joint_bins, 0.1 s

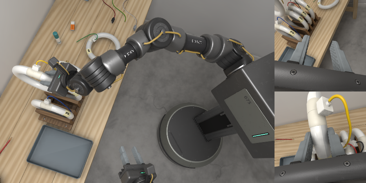R joints 117 25 -118 52 -71 -22 -24, 778 -475 384, 59 -58 -57, -70 -72 0, 30. L joints 100 8 -79 59 -54 38 -150, 620 -105 364, -10 -85 -52, -78 39 -49, 42. Torso joints 752. Camera 671 -91 1141, -22 -24 -95, -89 46 9

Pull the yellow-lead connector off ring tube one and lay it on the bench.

135 136 127 145 136 123 118 0 128 128 128 129 128 127 128 96 128
